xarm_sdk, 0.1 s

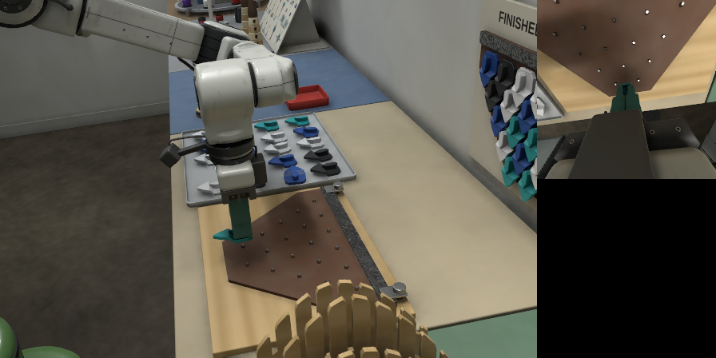R 666 -259 873, 0 1 -100, -1 -100 -1, 6. Base. Camera 627 -957 1334, 11 87 -48, 98 -18 -10
arm.set_servo_cartesian([666.3, -259.1, 873.5, -179.7, 0.2, -0.5])
arm.set_gripper_position(58)
base.move(0.0, 0.0, 0.0)

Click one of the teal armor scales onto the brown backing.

arm.set_servo_cartesian([668.0, -281.9, 869.2, -180.1, 0.0, -0.7])
arm.set_gripper_position(2)
